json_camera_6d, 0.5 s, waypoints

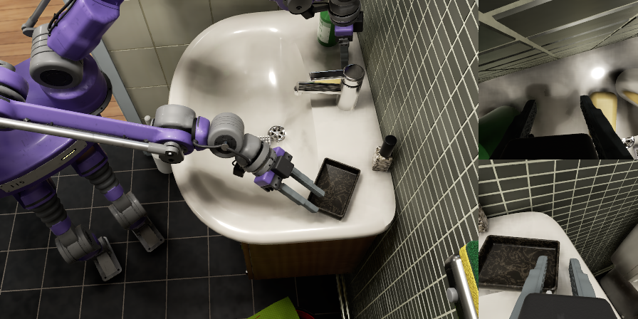R 159 85 927, 77 55 32, -42 82 -40, 28. L 265 -264 1107, 23 40 89, -12 92 -38, 56. Camera 1774, -6 -47 -88
{"right": {"position": [0.159, 0.085, 0.927], "rotation": [0.482, -0.174, -0.859, -0.419, 0.815, -0.400], "gripper": 0.028}, "left": {"position": [0.265, -0.264, 1.107], "rotation": [0.966, 0.022, -0.256, -0.122, 0.915, -0.384], "gripper": 0.056}}

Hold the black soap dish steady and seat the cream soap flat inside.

{"right": {"position": [0.159, 0.084, 0.927], "rotation": [0.482, -0.174, -0.859, -0.419, 0.815, -0.400], "gripper": 0.028}, "left": {"position": [0.246, -0.244, 1.097], "rotation": [0.977, 0.090, -0.193, -0.196, 0.736, -0.648], "gripper": 0.056}}
